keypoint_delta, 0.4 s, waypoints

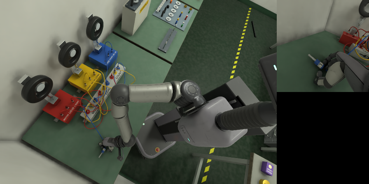R -52 893 -34, -22 87 -45, -91 -1 42, 14, tips 14 21 90, 14 58 92, 5 37 62, -8 34 55. Base. Camera 891, 16 92 36, 99 -17 0

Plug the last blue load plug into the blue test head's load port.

R512475516479490492489490492t500500500i500500499m500500499r500500500 B500500500
